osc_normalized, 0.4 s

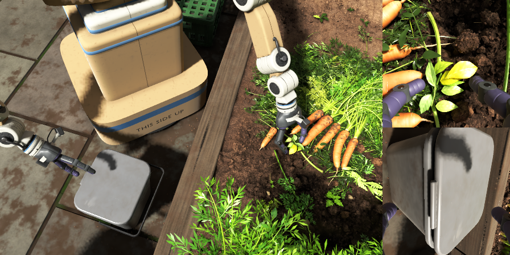R 398 -322 228, 54 51 -67, 48 46 74, 117, tips 0 -69 146, 0 64 147. L 625 331 225, 53 8 -85, 9 -100 -3, 53, tips 0 36 147, 0 -34 146. Camera 858 -175 1128, -43 22 -87, 46 89 0

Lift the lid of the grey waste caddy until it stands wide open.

[0.017, 0.014, -0.004, 0.000, 0.000, 0.000, -0.41, 0.000, 0.085, 0.003, 0.000, -0.068, 0.000, 0.002, -0.002, -0.001, 0.000, 0.000, 0.000, 0.15, 0.000, -0.004, -0.006, 0.000, 0.000, 0.000]
